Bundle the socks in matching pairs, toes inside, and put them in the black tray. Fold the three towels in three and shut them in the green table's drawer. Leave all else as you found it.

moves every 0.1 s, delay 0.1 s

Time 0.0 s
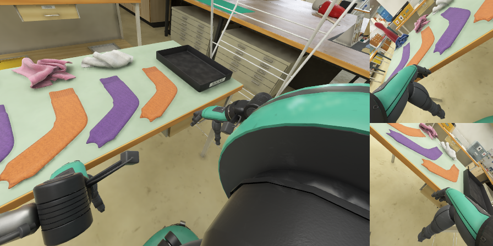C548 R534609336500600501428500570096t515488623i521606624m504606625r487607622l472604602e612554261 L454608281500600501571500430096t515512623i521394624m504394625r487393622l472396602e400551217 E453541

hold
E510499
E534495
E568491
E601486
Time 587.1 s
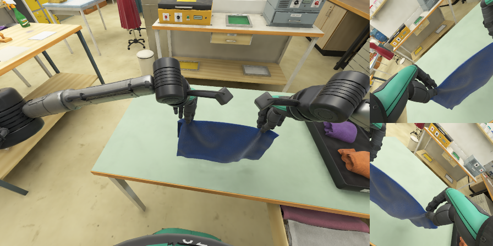C549 R557590321500600500504500600000t516538625i522552626m508551626r487547622l472548610e620562237 L503590330500600500473500404000t516463625i522447626m505448626r488453622l473451609e412556295 E509546

B439478499
B442479499
B447480499
B453482499
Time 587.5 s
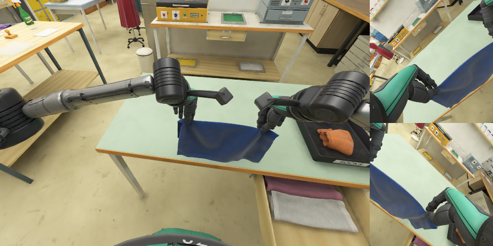C549 R557590321500600500504500600000t516538625i522552626m508551626r487547622l472548610e619562239 L503590330500600500473500404000t516463625i522447626m505448626r488453622l473451609e412556296 E509546

B459485499
B467488499
B477491499
B486495500
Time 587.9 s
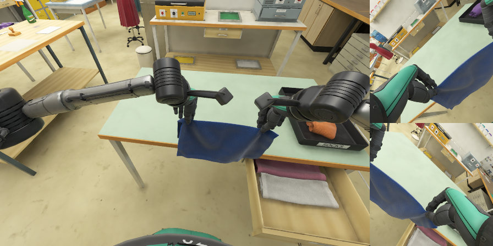C549 R557590321500600501504499600000t516538625i522552626m508551626r487547622l472548610e619562241 L503590330500600501473500404000t516463625i522447626m505448626r488453622l473451609e411556299 E509546

B495498500
B499494500
B501487500
B500479500
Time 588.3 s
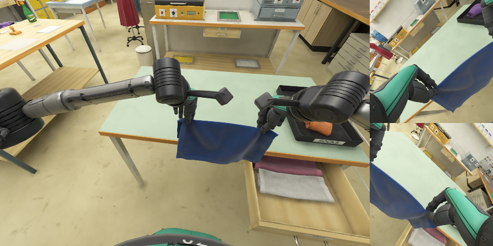C549 R557590321501600500504500600000t516538625i522552626m508551626r487547622l472548610e621562240 L503590330500600500473500404000t516463625i522447626m505448626r488453622l473451609e413556298 E509546

R505499497500500501500 B500472500
B500464500
B500458500
R501501501 L501500501 B500453500
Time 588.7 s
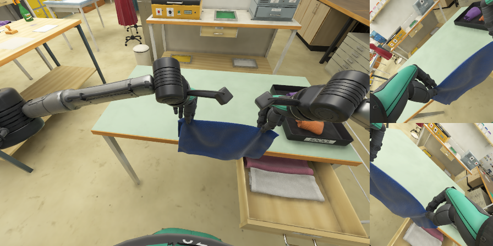C549 R557590321500600500504500600000t516538625i522552626m508551626r487547622l472548610e621562241 L503590330500600500473500404000t516463625i522447626m505448626r488453622l473451609e414556298 E509546

B500448500
B501444500
B500442500
B500441499
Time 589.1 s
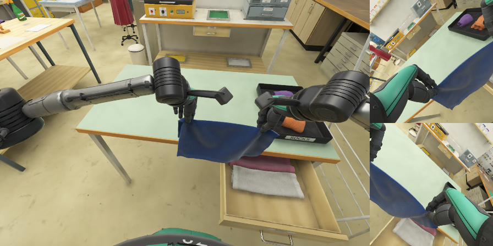C549 R557590321500600500504500600000t516538625i522552626m508551626r487547622l472548610e622562241 L503590330500600500473500404000t516463625i522447626m505448626r488453622l473451609e414556298 E509546

B500440499
B500441500
B500443500
B500446500
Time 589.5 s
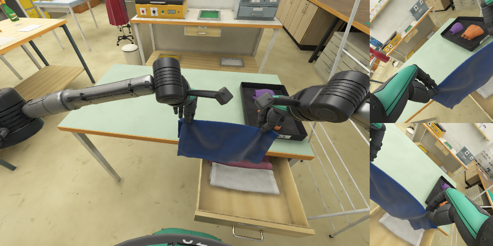C549 R557590321500600500504500600000t516538625i522552626m508551626r487547622l472548610e621562240 L503590330500600500473500404000t516463625i522447626m505448626r488453622l473451609e414556298 E509546

R499499500 B500451500
B500456500
B500462500
B500468500
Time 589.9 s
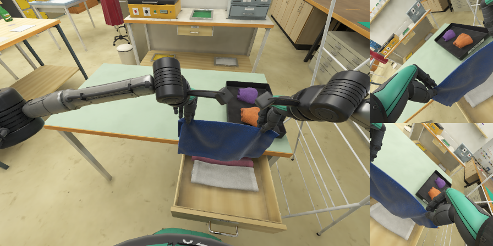C549 R557590321500600500504500600000t516538625i522552626m508551626r487547622l472548610e620562241 L503590330500600500473500404000t516463625i522447626m505448626r488453622l473451609e412556298 E509546

B500476500
B500484500
B500492500
hold
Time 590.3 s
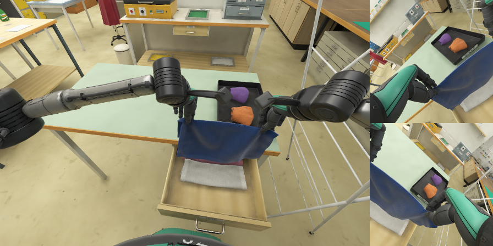C549 R557590321500600500504500600000t516538625i522552626m508551626r487547622l472548610e618562241 L502590330499600500473500404000t516463625i522447626m505448626r488453622l473451609e410556299 E509546

hold
hold
hold
hold
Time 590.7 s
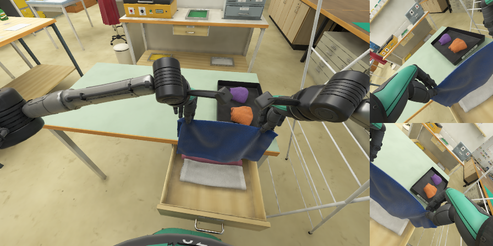C549 R557590321500600500504500600000t516538625i522552626m508551626r487547622l472548610e619562241 L503590330500600500473500404000t516463625i522447626m505448626r488453622l473451609e412556298 E509546

hold
hold
hold
E492507
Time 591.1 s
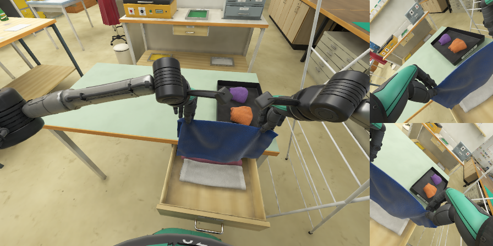C549 R557590321500600500504500600000t516538625i522552626m508551626r487547622l472548610e619562241 L503590330500600500473500404000t516463625i522447626m505448626r488453622l473451609e411556298 E509546

E472527
E450550
E441560
E453548
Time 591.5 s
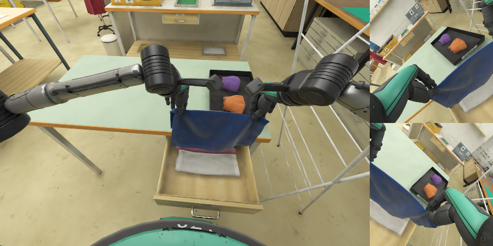C556 R545587329500600500492500600000t516538625i522552626m508551626r487547622l472548610e616560257 L490587331500600500485500401000t516463625i522447626m505448626r488453622l473451609e403553289 E502553

hold
hold
hold
hold
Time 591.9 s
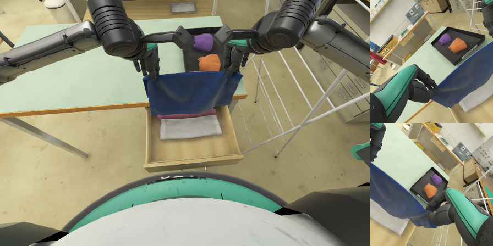C563 R532585335500600500479500598000t516538625i522552626m508551626r487547622l472548610e612557273 L477585331500600500497500400000t516463625i522447626m505448626r488453622l473451609e396551278 E494560

hold
hold
hold
hold
